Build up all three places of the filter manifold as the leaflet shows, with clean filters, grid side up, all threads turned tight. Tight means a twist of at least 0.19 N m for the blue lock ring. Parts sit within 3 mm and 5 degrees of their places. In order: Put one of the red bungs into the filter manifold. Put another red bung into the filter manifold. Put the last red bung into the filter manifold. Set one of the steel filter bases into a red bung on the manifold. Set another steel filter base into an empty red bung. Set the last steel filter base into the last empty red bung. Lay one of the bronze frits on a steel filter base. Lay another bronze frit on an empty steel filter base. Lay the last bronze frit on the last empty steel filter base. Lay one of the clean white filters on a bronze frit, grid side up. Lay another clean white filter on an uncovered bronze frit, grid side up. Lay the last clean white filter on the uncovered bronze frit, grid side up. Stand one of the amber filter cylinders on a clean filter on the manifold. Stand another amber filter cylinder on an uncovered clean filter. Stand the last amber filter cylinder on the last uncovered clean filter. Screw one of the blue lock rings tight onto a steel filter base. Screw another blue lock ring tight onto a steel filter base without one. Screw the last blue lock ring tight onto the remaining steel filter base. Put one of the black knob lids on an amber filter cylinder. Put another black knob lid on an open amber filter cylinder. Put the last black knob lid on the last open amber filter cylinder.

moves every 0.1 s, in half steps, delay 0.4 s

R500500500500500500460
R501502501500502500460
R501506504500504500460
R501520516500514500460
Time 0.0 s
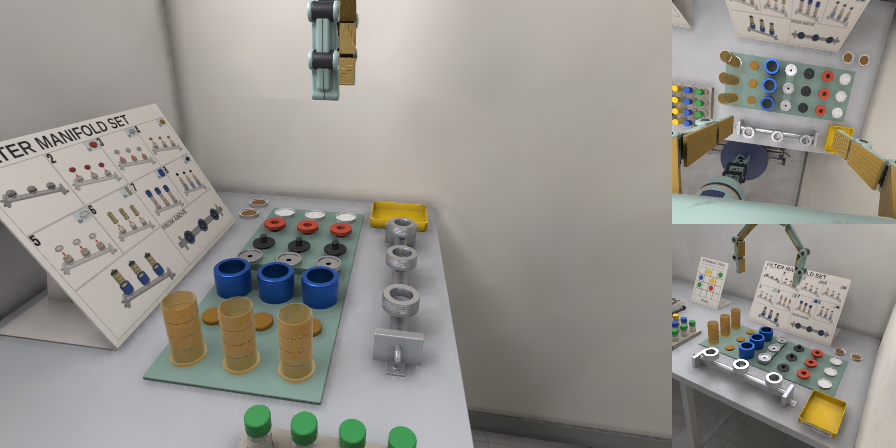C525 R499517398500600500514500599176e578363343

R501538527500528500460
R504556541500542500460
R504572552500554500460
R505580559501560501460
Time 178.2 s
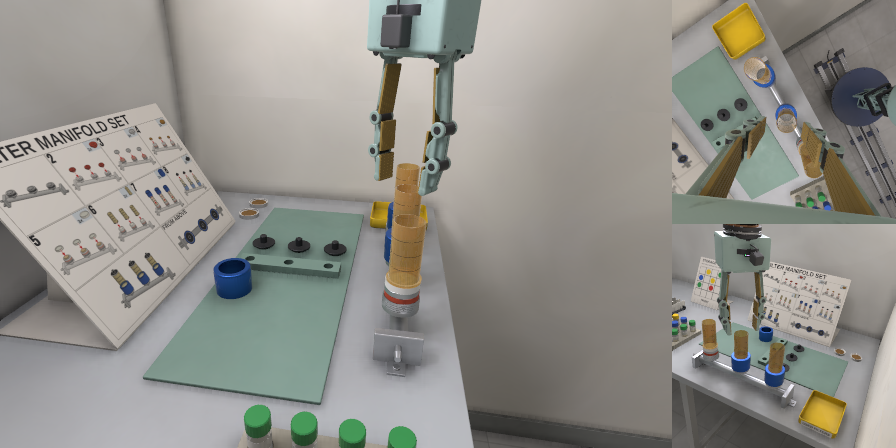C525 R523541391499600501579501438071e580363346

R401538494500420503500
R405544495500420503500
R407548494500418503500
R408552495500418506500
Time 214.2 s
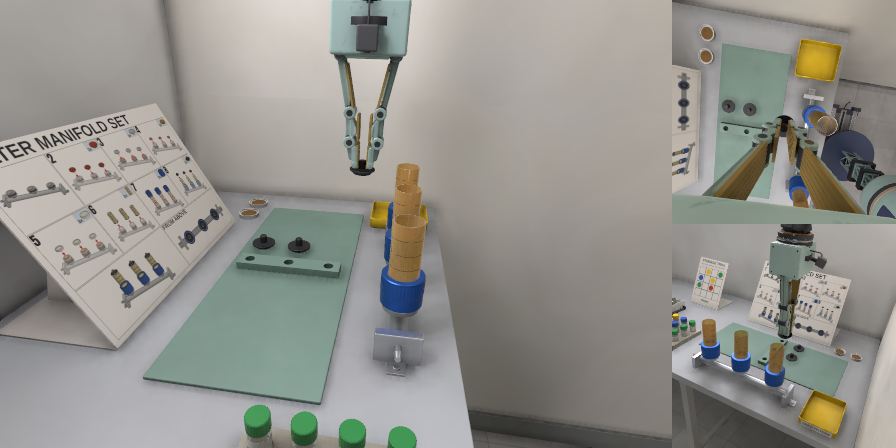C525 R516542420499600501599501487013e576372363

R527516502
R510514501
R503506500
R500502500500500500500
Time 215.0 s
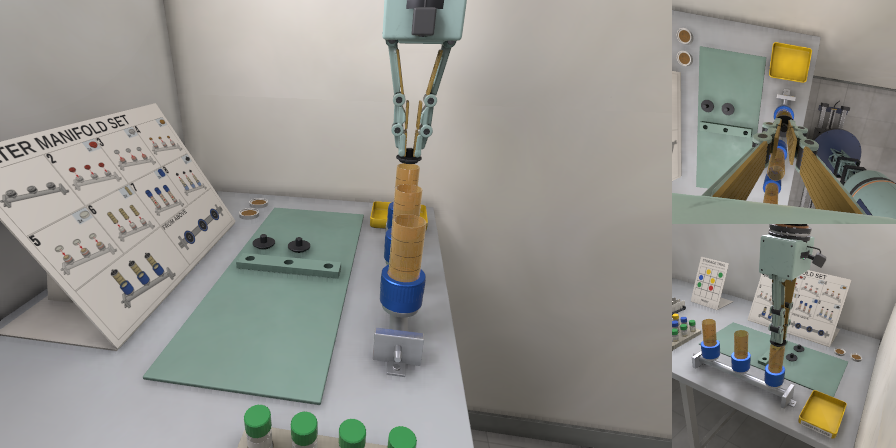C525 R532540421500600500599500487013e585368362

R500510500
R500516500
R500518500
R500514500
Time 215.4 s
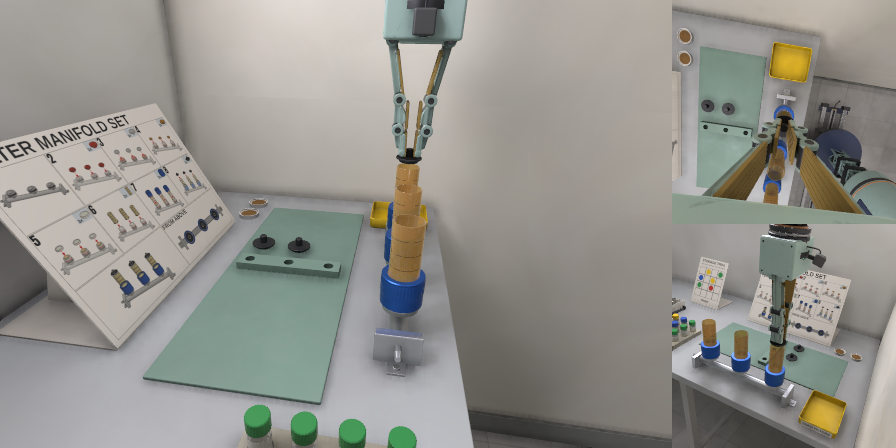C525 R532540421500600500599500487013e585368363

R500506500
hold
hold
R500500500500500500521
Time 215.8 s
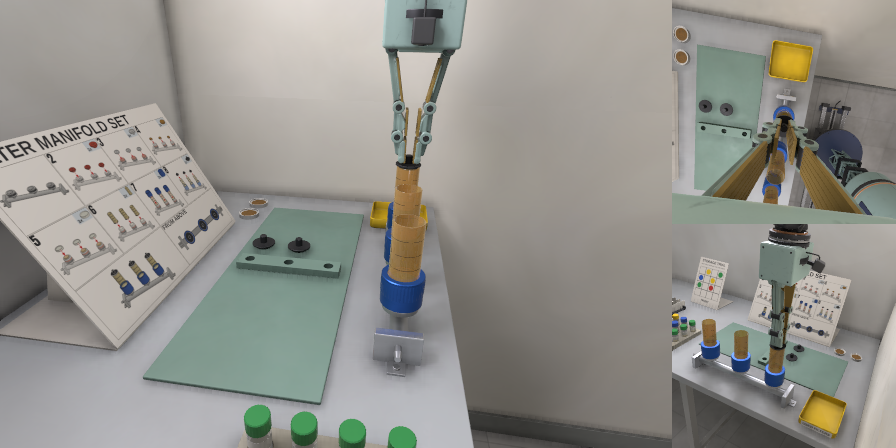C525 R532544421500600500599500487013e584369364

hold
hold
hold
hold
hold
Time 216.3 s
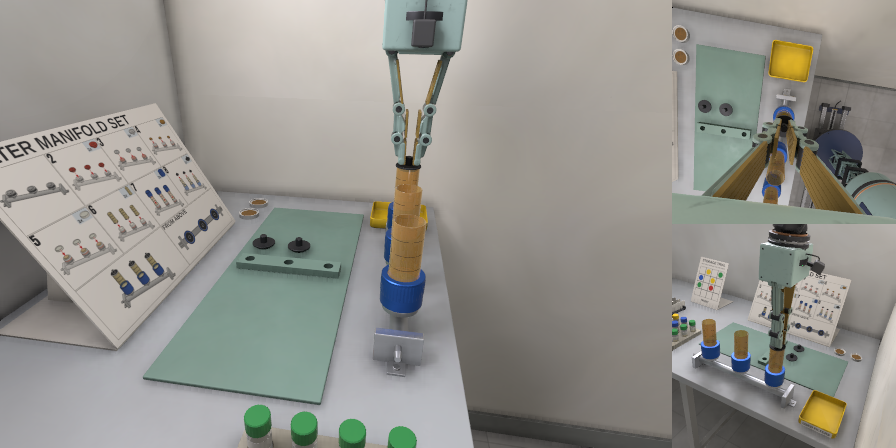C525 R532544421500600500599500487017e584369364

R500498500
R500492500
R497478500
R492458500
R472458500
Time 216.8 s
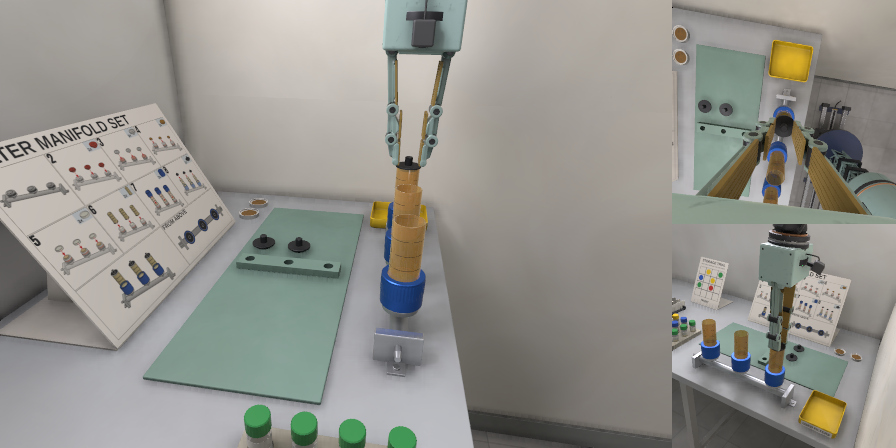C525 R532544421500600500599500487034e584369364

R442480501
R418512505
R408538504
R408554504
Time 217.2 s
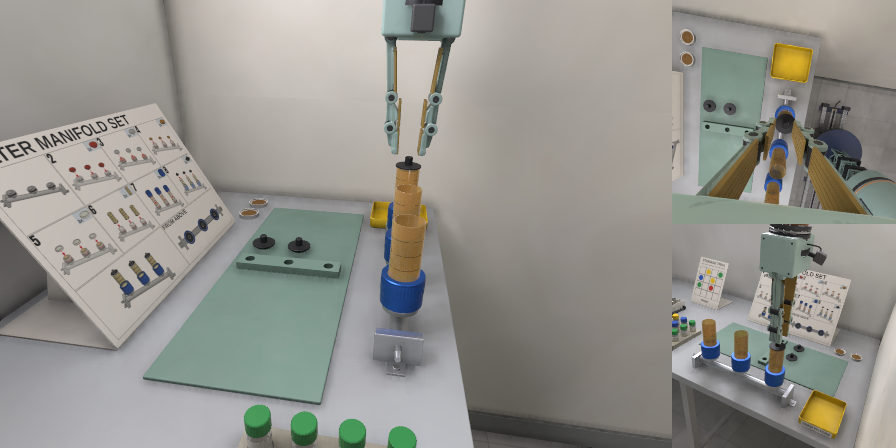C525 R530536421500600500599500487034e586367361

R409564502
R415570502
R418574502
R424578502
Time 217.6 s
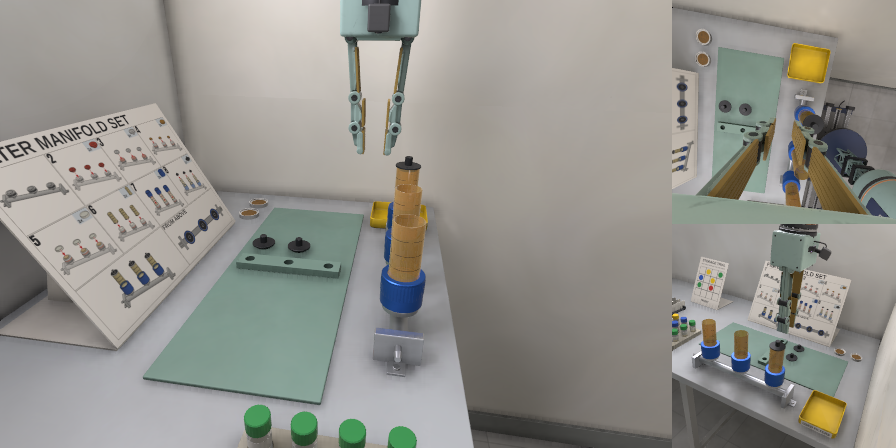C525 R511542421501600500599499487034e572375364

R428582504
R436584504
R446584502
R465572501
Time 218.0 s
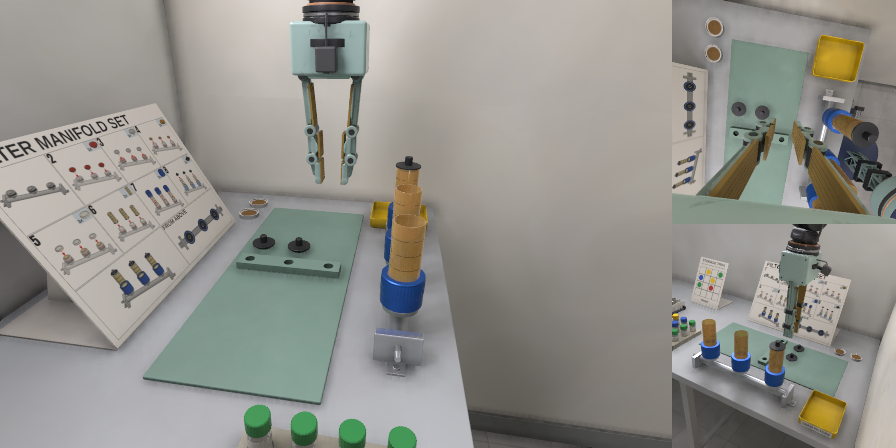C525 R494557422502600499599498487034e556389370

R482554501
R492532500
R497516500
R500506500
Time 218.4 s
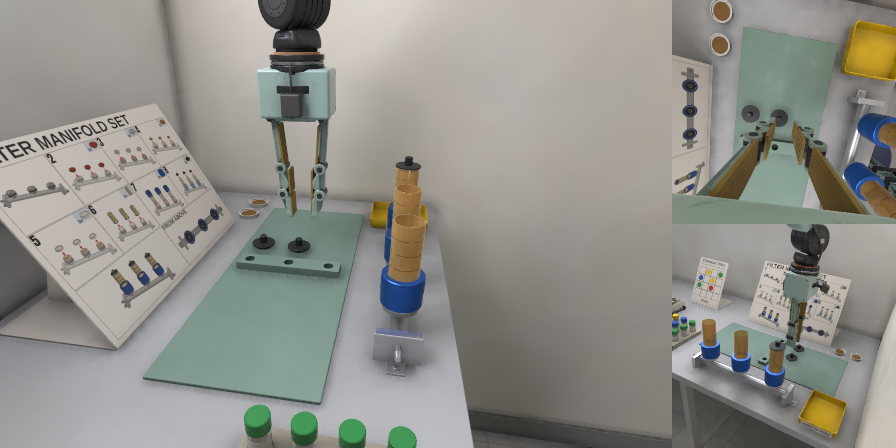C525 R482574422502600499599498487034e544403374

hold
hold
R500506500
R500514500
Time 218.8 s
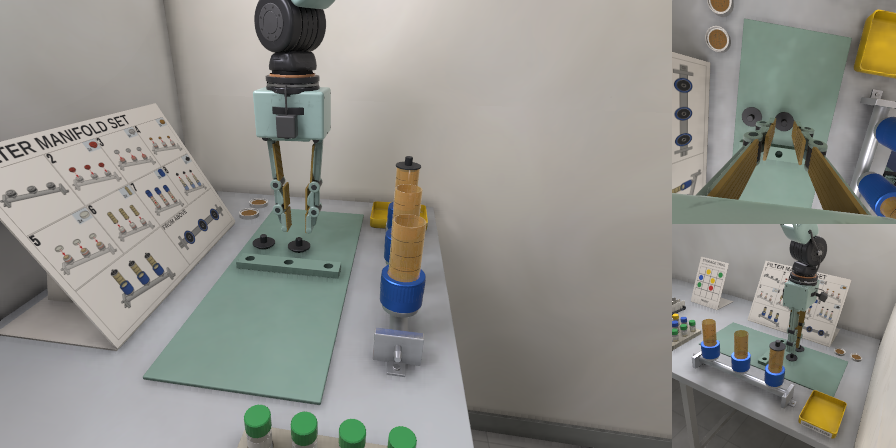C525 R481579422500600500599500487034e543405375

R500522500
R500526500
R500528500
R500526500
